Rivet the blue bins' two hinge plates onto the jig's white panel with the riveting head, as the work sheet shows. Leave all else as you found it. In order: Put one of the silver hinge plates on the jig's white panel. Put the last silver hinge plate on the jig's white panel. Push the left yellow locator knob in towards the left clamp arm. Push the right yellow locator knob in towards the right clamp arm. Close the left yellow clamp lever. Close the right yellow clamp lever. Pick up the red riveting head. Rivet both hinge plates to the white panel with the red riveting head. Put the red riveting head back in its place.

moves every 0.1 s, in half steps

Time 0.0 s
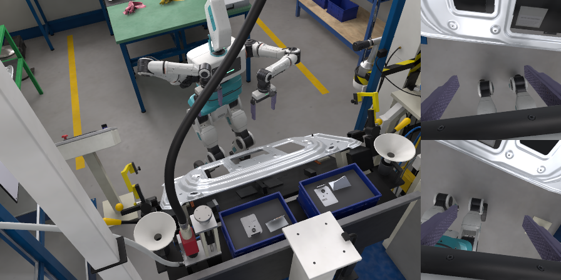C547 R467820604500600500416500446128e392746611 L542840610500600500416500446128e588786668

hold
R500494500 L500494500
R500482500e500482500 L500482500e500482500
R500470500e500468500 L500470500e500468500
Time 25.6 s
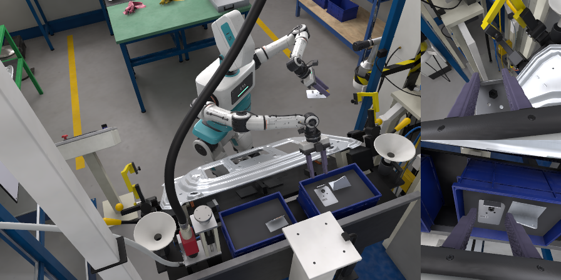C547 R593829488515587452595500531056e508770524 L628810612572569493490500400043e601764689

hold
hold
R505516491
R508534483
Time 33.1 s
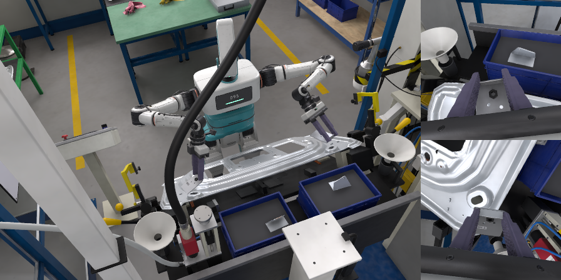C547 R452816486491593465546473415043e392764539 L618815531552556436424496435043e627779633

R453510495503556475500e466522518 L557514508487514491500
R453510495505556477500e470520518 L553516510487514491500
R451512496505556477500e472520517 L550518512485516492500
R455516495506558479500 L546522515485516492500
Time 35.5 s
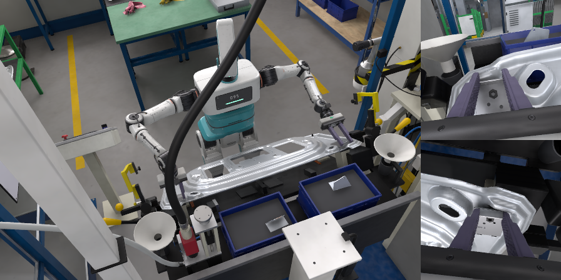C547 R426847477503599490405500468043e379780544 L643844547532516407405501468043e606820682

R500512500 L498512500500502500500e512480497
Le506492497
hold
hold
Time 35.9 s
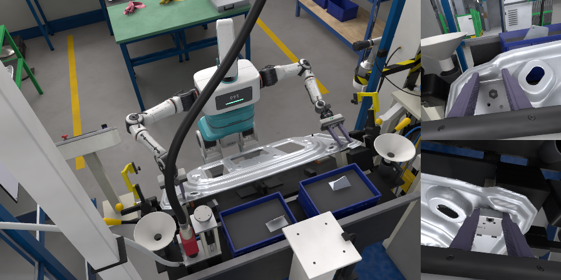C547 R426848477503599490405500468043e379780544 L643845547531516406405501468043e607817682

hold
R500500500500500500517 L500500500500500500517
hold
hold
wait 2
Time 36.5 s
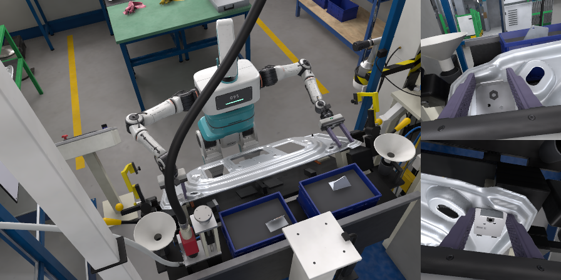C547 R426848477503599490405500468060e379780544 L643845547531516406405501468060e607817682

hold
R498488502 L495496511
R497466508 L489488529
R496446517500500500503 L485478544500500500503
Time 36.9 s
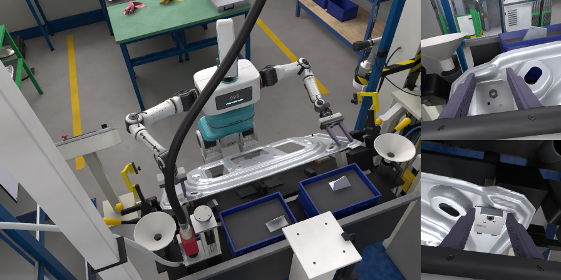C547 R426845478503599490405500468060e379780545 L642844549531516406405501468060e605816684

R492436521e492482515 L482470554
R492438521500500500506 L482468552500500500506
R494446519 L485470544
R495466513 L491480527
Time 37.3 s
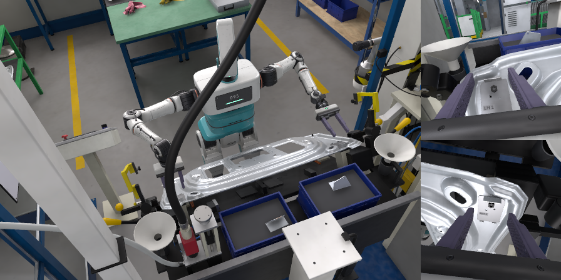C547 R424832482504599489405500468066e377777548 L638837561531516406405501468066e597810694

R499486506 L497490510
hold
hold
R500500498
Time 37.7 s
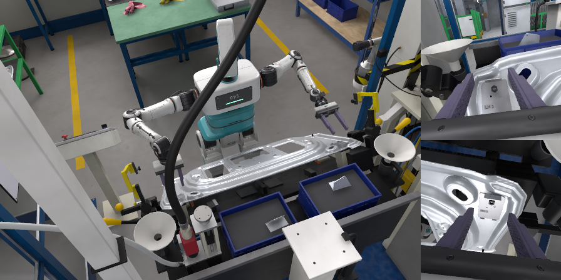C547 R424830483503599489405500468066e377777548 L638836562531516406405501468066e595810696

hold
R500500500
hold
hold
R485496512492500501493 L505496509510498501495
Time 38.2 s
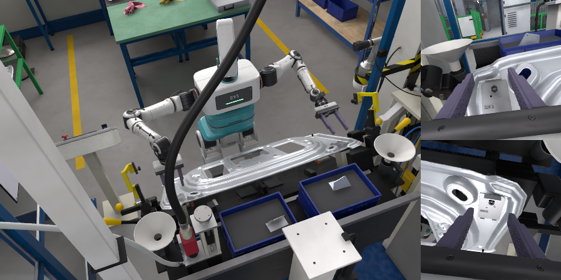C547 R424830483503599489405499468066e377777548 L638836562532517407405501468066e595810696

R472494523484498502482 L508492519520496502487
R469492530480498500500 L504488522525498503500
R469492530480498502500 L506488521527498505500
R469492528480498502500 L506490521527496505500e503382477
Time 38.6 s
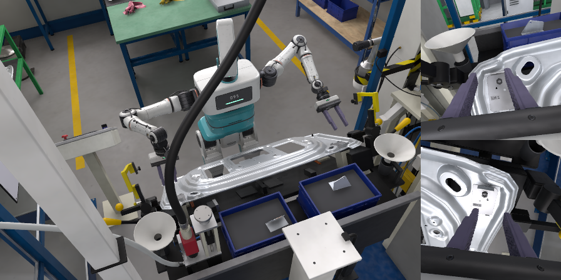C547 R417828489502596473406493467048e368785559 L639833567533536412406505467053e600783694

R469494528482498502488 L508490521527496503492e495392474
R465492532482498502500 L509486525527498503500e486380461
R460492535480498502500 L509486527530496503500e476368448
R458494535480498502500 L509486527532496502500e466370433
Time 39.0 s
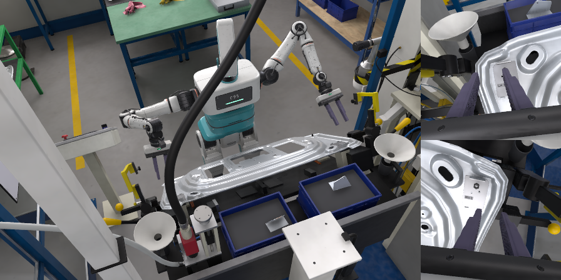C547 R409826497501591459406487467036e363797572 L641831573534555423407510466045e597757685

R470496523486498502500 L502490518523498503500e472410447
R487498510 L501496506508500501500
hold
hold
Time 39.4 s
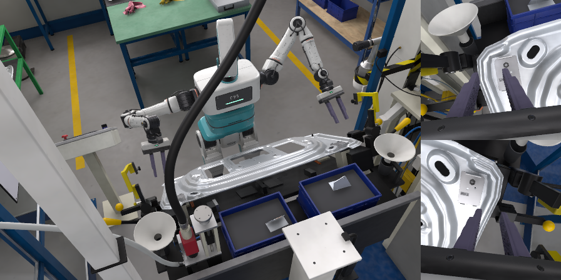C547 R406826499501589455407485467036e362803578 L642830574534560428407512466045e593745679

hold
R500502500 Le501508506
hold
Le503508506
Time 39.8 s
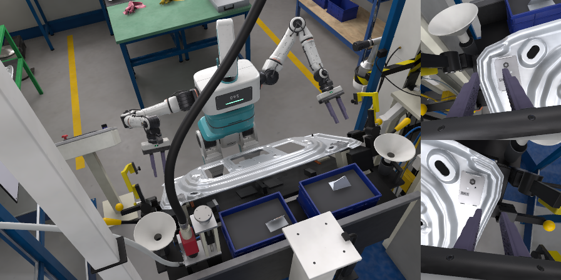C547 R406826499501589455407485467036e362803577 L642830574534560427407512466045e593746679

hold
Le503508508
Le501510508
Le501510508
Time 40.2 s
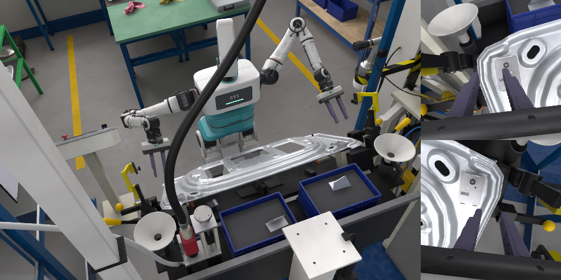C547 R406826499501589455407485467036e362803577 L642830574534560427407512466045e594748681

Le503512508
Le503514512
Le504518514
Le504522516
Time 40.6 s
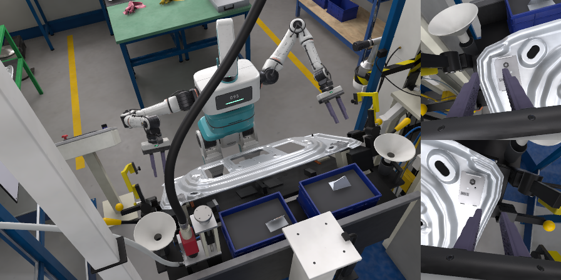C547 R406826499501589455407485467036e362803577 L642830574534560427407512466045e594751683

Le504528520
Le504536522
Le507544523
Le507550525
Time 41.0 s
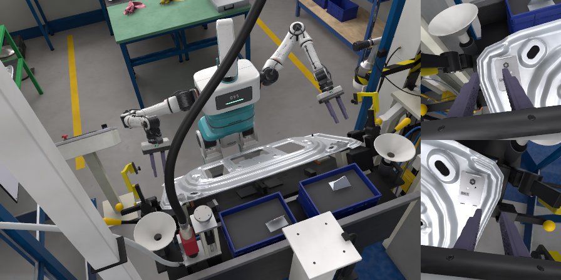C547 R406826499501589455407485467036e362803577 L642830574534560427407512466045e595759688

Le507554525
Le507558523
R500500500500500500489 L500500500500500500492e508562517
R480500514494500501500 L508494513514498502500e507530507
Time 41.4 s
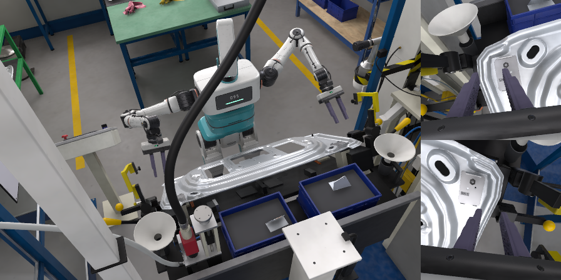C547 R406826499501589455407485467036e362803577 L642830575534561428407512466045e597772693

R448498536486498502478 L514482535535496504479e509488487
R427502547484498500500 L519478562547494505500e504470485
R419508547488500499493e509556598 L528484583545496507466
R416512542494502501500e509530594 L539494594533496506500
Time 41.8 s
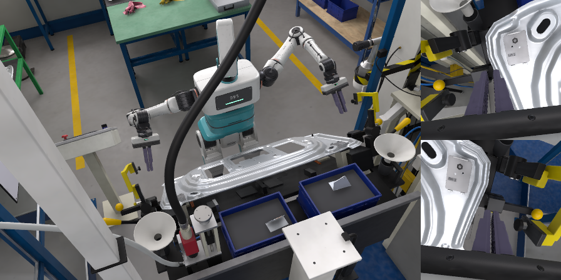C547 R390827509502584446407481469004e363817595 L647826589533581451407518468011e597768691

R411514534498504498495e514528573 L545506597516498502489
R408516521497510494500e518532550 L553514593506496501500
R407518511497514492500e516526534 L560518586498492502500
R409522498497518490500e511518523 L571522576493486505500
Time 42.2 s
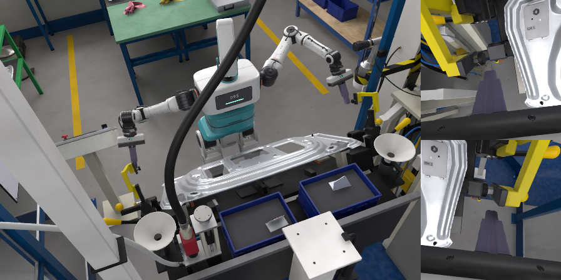C547 R370830513502583444404486476000e366823607 L659829609533583455408517465000e590769697

R410522488494520487500e507514511 L582522565489482507500
R413526476492522485500e506514499 L590524552487478508500
R417528463492522487500e501506490 L595526539485474508500
R428532450491520489500e498502482 L597532523485474508500
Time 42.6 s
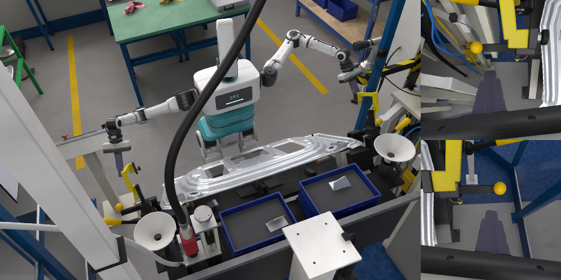C547 R351836507502579439400496491000e367826608 L679835620535580451415506448000e593776697

R441538438491516491500e497502474 L599538503485478506500
R456542429489512495500e498504468 L594544479486484500500
R469544421490506497500e498502464 L586550458489490495500
R477546420490502499500e498500462 L576552447491496493500
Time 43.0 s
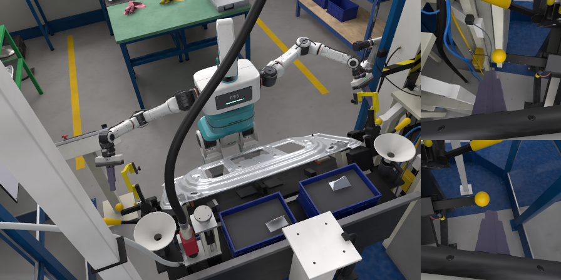C547 R342846491502575434400501498000e366826601 L699845614539575447420499441000e606784688

R483544421490502501500e498498462 L570550444491498493500
R486536433490502501500e498498466 L559542449493498493500
R490526449e499498474 L546532461495498494500
R494514468496500502500 L528518477
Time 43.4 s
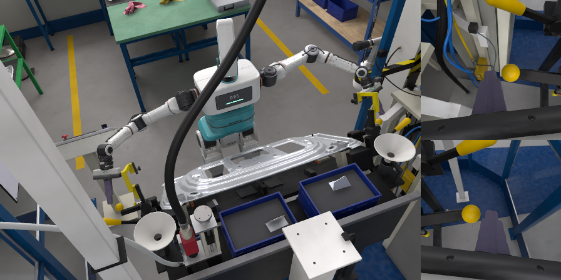C547 R339854478501572430400500498000e366825593 L710853605542571444420499440000e616791677

R500504486 L511506491
R502500496498500500500 L502500498500500498500
R500498500
R500500500
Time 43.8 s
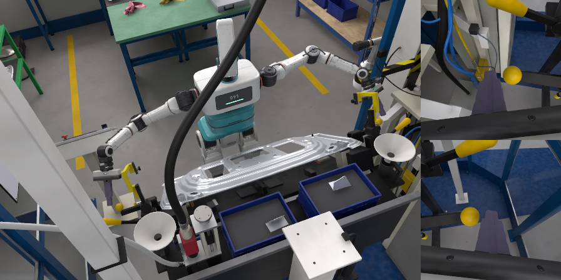C547 R338854478501571429400500498000e366825592 L711853604542571443420500440000e616791675

R503508492 L503510492
R504522479 L510522483
R507530471 L513532472
R511534469 L512536468
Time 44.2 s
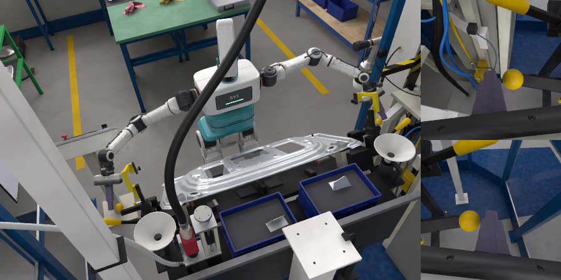C547 R340859473501571430400500498000e366824590 L713859600542571443420500440000e619792672

R518526478 L499528472
R528514495 L480514480
R535504508e506516517 L468504486
R540504514e508518519 L460502486
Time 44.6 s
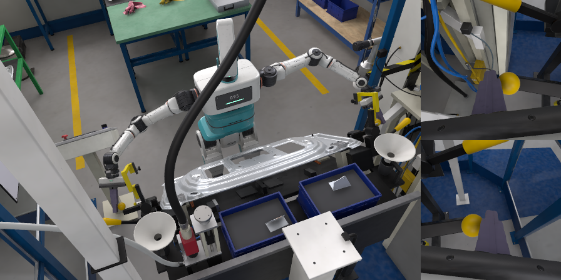C547 R346861472501571429400500499000e366826590 L709861595543570444420500440000e619792671

R538504512e506514519 L460502486
R535504510e504510518 L462502488
R527504509 L473502491
R515504504
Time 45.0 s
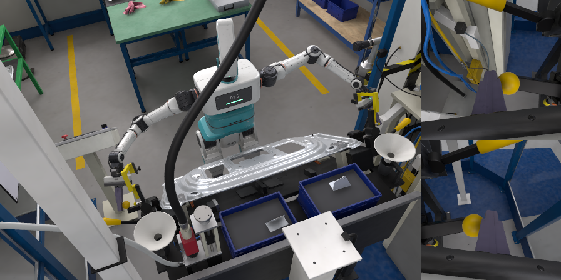C547 R350861474500570429400499499000e367828593 L704861594543570444420501439000e617790674

hold
hold
R491500493500500498500 L514496498
R475490477498502498500 L536488496498500500500
R476466444490506499500 L553466474491494493500
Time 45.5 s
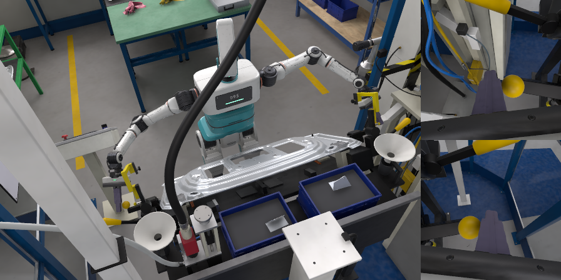C547 R348860471500570428400500499000e366826591 L707860593543570443420500440000e619791672

R485444423486512500500e485454455 L559446449487488489500
R488438413482514502500e478426452 L563438434486486487500
R492448408482512502500e480408448 L565448432489488489500
R494478410488508499500e490400431 L561478433491490491500
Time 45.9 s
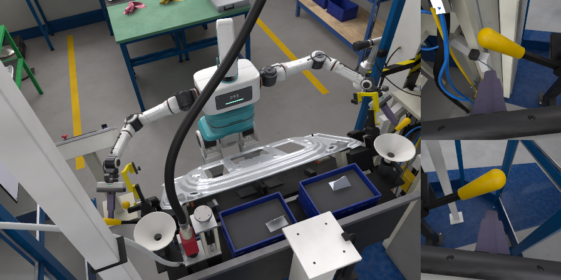C547 R345849453493561421400500508000e363812580 L721848580553561441426500433000e623793661

R494508416494504499500e505394417 L557508437493494495500
R494512428496504500500 L548514446
R500502446 L533504458500498498500
R516462460496500500500 L510468463
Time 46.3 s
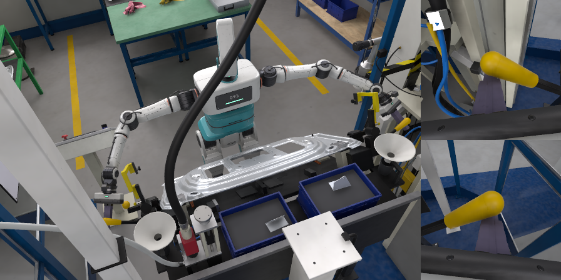C547 R343852440491559420401500511000e365794565 L730850571556559441427500431000e627797645

R533426474 L490434461
R548402482 L473410461
R559390487 L463402456
R561402489e498488504 L461418454e498492504
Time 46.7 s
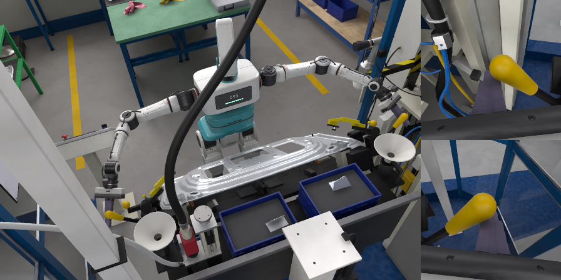C547 R350837440492557418401500510000e363798569 L725835567557556440427500431000e626793651

R554440500 L456452469e494496521
R546460517 L456460489
R544456515 L456456487
R551460508 L457466479
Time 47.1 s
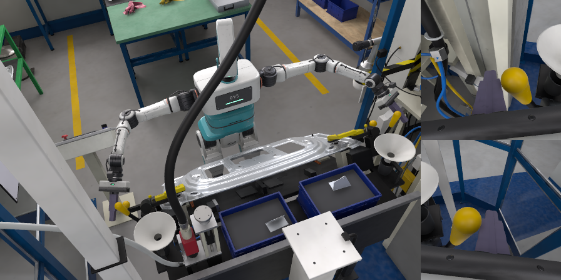C547 R357829442491559420401500512000e363797571 L718828564557558443429501430000e625793655

R557458506 L454470471
R549464503 L458472471
hold
R542466499
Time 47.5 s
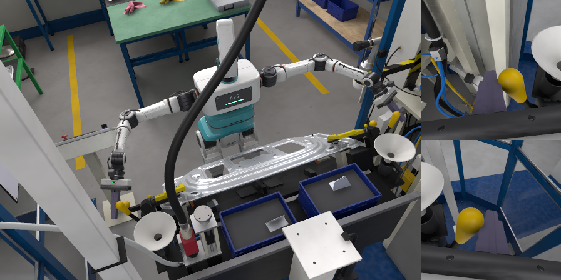C547 R359828443491560420401501513000e363797571 L715826564557559443430500429000e625792657

hold
R538468498 L473482475
R522472501 L484486484
R505470507 L492486497
R501448526 L489472513
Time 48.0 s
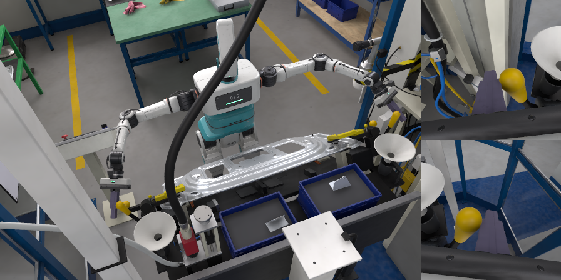C547 R358826443492559419401502511000e362798572 L716825564556558442428500430000e625792657

R503428546 L481456526
R509416557 L474444535
R513418557496498502514 L470440540502502500500
R541420540490492501509 L457442531502504500500
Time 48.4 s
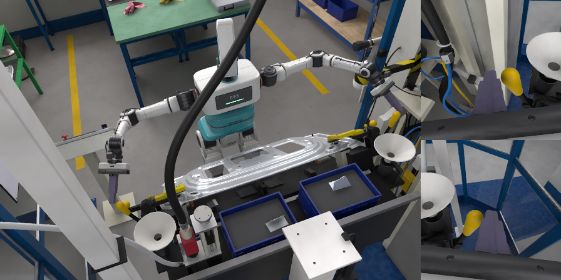C547 R360809454492557418400500509000e361801578 L710814571556558441427500431000e622791665

R567428521484488500519e501520508 L446446520502508500514
R587440500480484498500 L434454507502514502509
R599454485478482499521 L425466494504518504515
R604460480476482499500 L419480481504520502500
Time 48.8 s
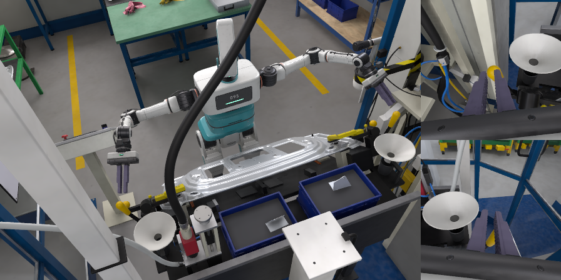C547 R378796455502544410400501498024e361804579 L696804573550559437422501438014e619791671

R604460478474482499515 L414490472504522502509
R604462476476482499500 L412494470504524504500
R604468474478484499505 L412494468504526504516e500506502
R603474470480486498500 L414496468504526504500e502510500
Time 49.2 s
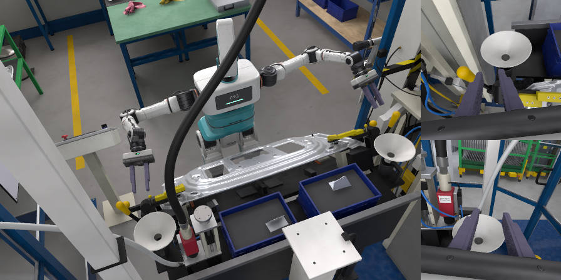C547 R401788450514527405401501486044e362800576 L677802567538562431412502452029e618791673

R603478466484488498504 L414496468504524504508
R601484464486490498500 L414496468504524504500
R598488463488492497505 L414496468504524502507
R598490459488494497500 L414496470504524502500
